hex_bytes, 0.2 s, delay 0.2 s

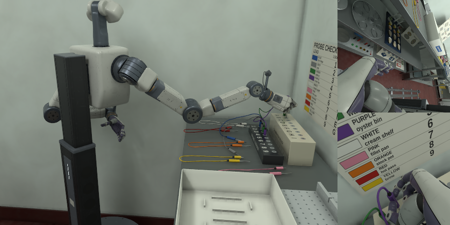R 603 422 1396, 58 58 58, 70 2 -71, 2, tips 18 34 106, 20 57 108, 6 46 62, -10 43 56, -22 42 51. L -299 576 1449, -24 4 -97, -87 -46 20, 96, tips 15 12 123, 21 -106 124, 4 -106 125, -13 -107 122, -28 -104 102. Base. Camera 591, 0 31 95, 100 -1 0

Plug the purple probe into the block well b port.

78B80283F8097DE804FFF800800800800800800800800800800800800800800800800800800800800800000800800800800800800800800800800800800800800800800800800
